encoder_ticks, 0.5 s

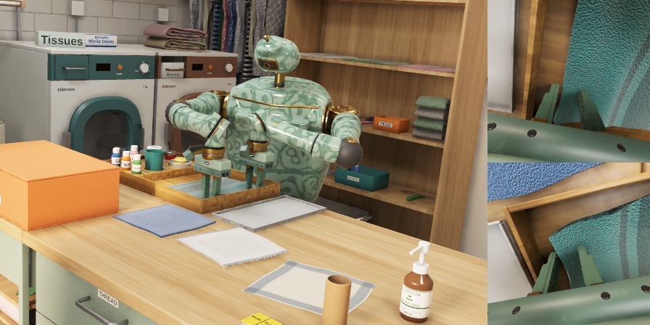R joints 103 5 -89 59 -127 111 -141, 605 -21 27, 0 0 -100, -35 -94 0, 30. L joints 93 21 -77 115 130 -127 117, 418 46 27, 1 0 -100, -35 -94 0, 30. Torso joints 229. Base. Camera 2216 699 545, -91 -35 -22, -38 92 8
3223,2103,1040,2724,608,3315,442,30,3101,2292,1168,3357,3526,598,3375,30,229,0,0,2048

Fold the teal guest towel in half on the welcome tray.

3246,2099,1039,2717,618,3332,433,30,3141,2291,1167,3356,3564,600,3380,30,229,0,0,2048
